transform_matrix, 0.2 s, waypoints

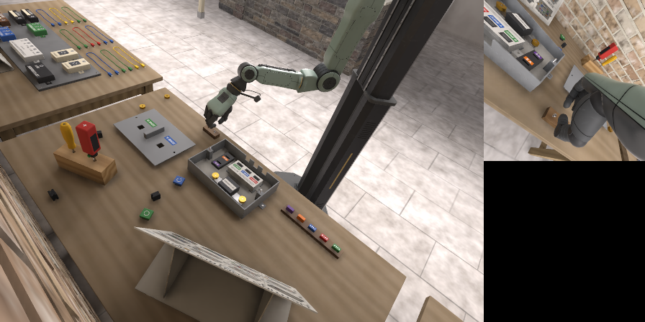R 549 119 62, 13 -12 -98, 70 72 0, 8, tips 22 35 128, 24 72 130, 8 52 89, -13 49 79. Base. Camera 585 1077 835, -14 -69 -71, -99 2 17
matrix: -0.705 0.698 0.127 0.549 0.687 0.716 -0.122 0.119 -0.176 0.001 -0.984 0.062; gripper: 0.008; thumb: 0.022 0.035 0.128; index: 0.024 0.072 0.130; middle: 0.008 0.052 0.089; ring: -0.013 0.049 0.079
base: 0.000 0.000 0.000

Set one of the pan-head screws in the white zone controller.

matrix: -0.705 0.698 0.126 0.549 0.687 0.716 -0.121 0.119 -0.175 0.002 -0.985 0.062; gripper: 0.004; thumb: 0.022 0.040 0.127; index: 0.025 0.069 0.129; middle: 0.008 0.052 0.088; ring: -0.013 0.049 0.078
